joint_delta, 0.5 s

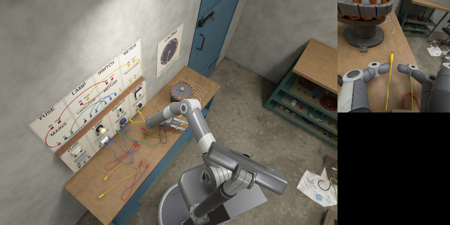R joints 4 76 28 87 114 -99 87, 652 -66 868, 19 -83 -52, -93 -32 16, 16, tips 0 -21 158, 30 125 157, 0 19 160, -30 124 157. Torso joints 885. Base. Camera -119 443 2381, 47 -26 -85, -38 -92 7

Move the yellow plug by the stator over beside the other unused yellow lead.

R499506497492498503501501t500500500i500500500m500500500r500500500 B500500500
